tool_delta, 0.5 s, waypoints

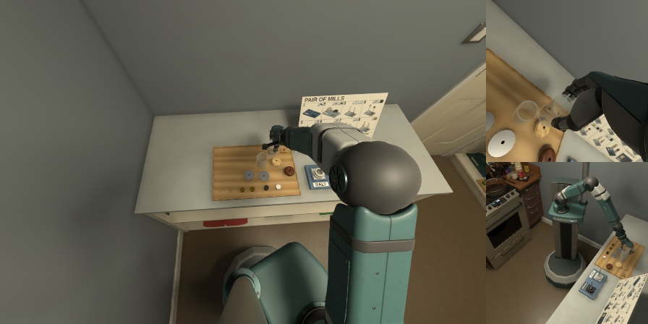R 141 690 462, 0 100 0, -5 0 100, 49, tips 15 14 125, 24 78 126, 6 78 125. Base. Head 62 62. Camera 885, 0 88 47, 100 0 0

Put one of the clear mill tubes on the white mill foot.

R316436451501500536485t501514499i499493499m500494499 B500500500
